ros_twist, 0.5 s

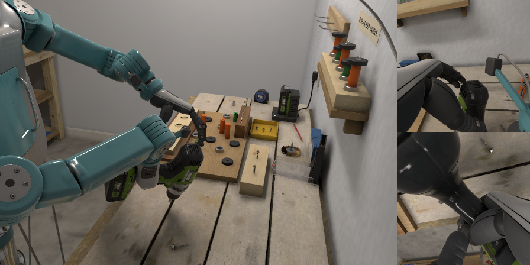R 397 115 163, -45 84 -30, 6 -32 -95, 0, tips 24 63 103, 22 62 121, 5 33 81. L 501 108 244, 17 -47 -87, -94 -35 0, 81, tips 15 1 124, 21 -94 125, 4 -94 125. Base. Camera 623 -650 648, -9 89 -44, 99 12 3

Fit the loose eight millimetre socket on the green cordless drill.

right_twist: {linear: {x: 0.000, y: 0.000, z: 0.000}, angular: {x: 0.00, y: 0.00, z: 0.00}}
right_gripper: {position: 0.000}
right_thumb: {thumb_x: 0.000, thumb_y: 0.000, thumb_z: 0.000}
right_index: {index_x: 0.000, index_y: 0.000, index_z: 0.000}
right_middle: {middle_x: 0.000, middle_y: 0.000, middle_z: 0.000}
left_twist: {linear: {x: -0.018, y: 0.056, z: 0.052}, angular: {x: 0.08, y: 0.00, z: -0.11}}
left_gripper: {position: 0.080}
left_thumb: {thumb_x: 0.000, thumb_y: 0.000, thumb_z: 0.000}
left_index: {index_x: 0.000, index_y: 0.000, index_z: 0.000}
left_middle: {middle_x: 0.000, middle_y: 0.000, middle_z: 0.000}
cmd_vel: {linear: {x: 0.000, y: 0.000}, angular: {z: 0.000}}
